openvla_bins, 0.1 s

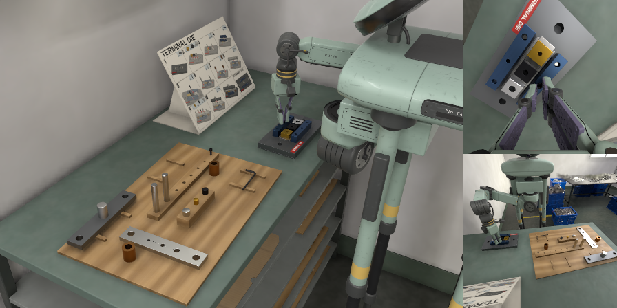R 172 -123 1656, 0 84 54, -99 7 -11, 8. Base. Camera 1707, 1 -84 -54

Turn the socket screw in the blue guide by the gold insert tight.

129 128 128 128 163 150 0 128 128 128
